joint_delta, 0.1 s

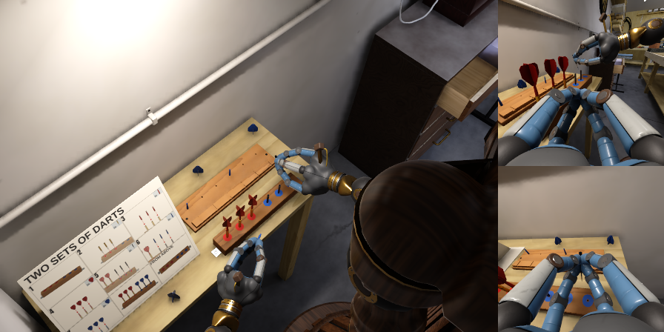R joints 0 -26 -9 98 30 -2 109, 557 -125 131, 93 17 -33, -16 -64 -76, 0, tips 0 -10 179, 11 0 179, 0 10 179, -10 0 179. L joints -10 -15 24 68 102 -83 10, 427 112 94, 42 -91 0, -64 -30 71, 0, tips 0 8 179, 10 -1 180, 0 -11 179, -9 0 178. Torso joints 711. Base. Camera 46 575 1431, 37 -40 -84, -70 -71 3

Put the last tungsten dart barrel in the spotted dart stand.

R480494477415459725539499t500511494i482501488m500483489r518500489 Lt499493496i490498494m500515491r512499493 B500500500
